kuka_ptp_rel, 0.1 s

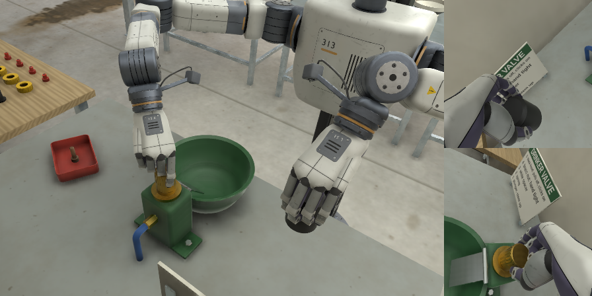R joints 97 51 -94 95 103 -55 -14, 590 -179 974, 0 -1 -100, 58 82 -1, 18, tips 10 29 123, 16 78 123, 6 45 63, -10 43 56, -22 42 51. L joints 105 41 -85 107 74 -80 58, 566 114 1073, 0 0 -100, -99 17 0, 47, tips 15 -13 125, 21 -75 125, 4 -76 125, -13 -68 121, -28 -70 110. Torso joints 635. Base. Camera 962 214 1508, -63 -42 -65, -59 81 5

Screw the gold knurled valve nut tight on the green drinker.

R: PTP_REL {A1 -0.44, A2 -0.23, A3 0.61, A4 -0.83, A5 1.43, A6 -0.80, A7 -2.93}
R: GRIP(3.6)
R: SET_thumb({thumb_x -8.9, thumb_y -24.0, thumb_z 17.0})
R: SET_index({index_x -7.1, index_y 32.0, index_z 20.0})
L: GRIP(32.1)
